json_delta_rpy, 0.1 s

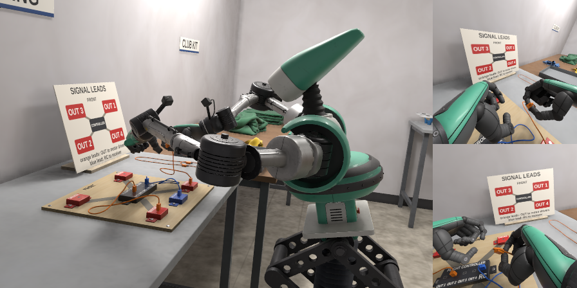R 535 22 122, 38 60 -70, 89 -43 12, 0, tips 17 38 107, 19 51 108, 7 44 65, -10 42 57, -22 41 52. L 560 75 133, -19 -68 -71, -90 40 -14, 12, tips 18 -28 106, 18 -66 107, 7 -43 74, -10 -40 66, -21 -39 60. Base. Camera 46 1324 419, 24 -95 -19, -96 -26 8

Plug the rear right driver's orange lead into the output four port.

{"right": {"grip": 0.01}, "left": {"position": {"x": -6.0, "y": -6.0, "z": 1.8}, "rotation": {"roll": 0.2, "pitch": -2.2, "yaw": 2.9}, "grip": 0.13}}
